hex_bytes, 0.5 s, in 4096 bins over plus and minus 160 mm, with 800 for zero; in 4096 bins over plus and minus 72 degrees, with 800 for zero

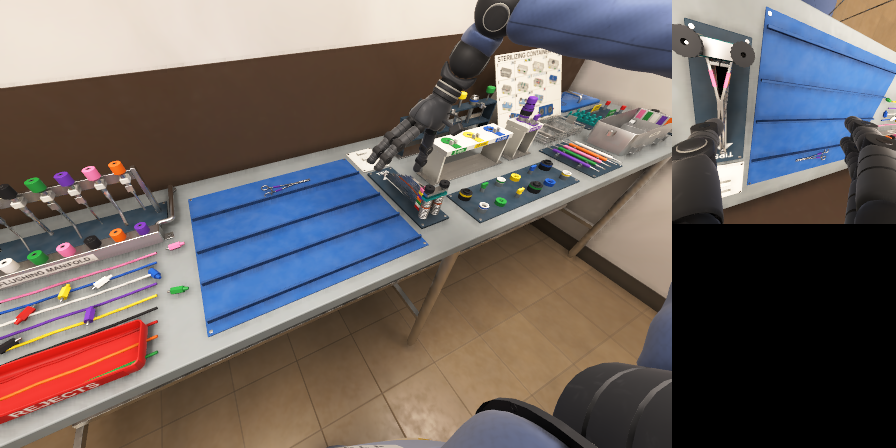R 167 384 622, -43 90 -9, -75 -41 -51, 152, tips 0 -92 177, 15 90 178, -15 90 178. Base. Head -14 44. Camera 538, 0 70 71, 100 0 0

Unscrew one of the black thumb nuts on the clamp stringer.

8547C47678A184D83D000800800800800800800800800800800800800800800
